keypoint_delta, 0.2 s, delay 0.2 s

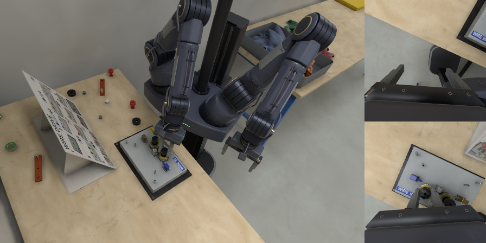R 53 847 539, -11 96 -26, -92 0 39, 28. L 334 796 492, 0 100 0, -83 0 56, 110. Base. Camera 1791, 11 77 63, 99 -15 0

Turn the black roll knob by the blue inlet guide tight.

R499500500512501499492501504 L500500500 B500500500
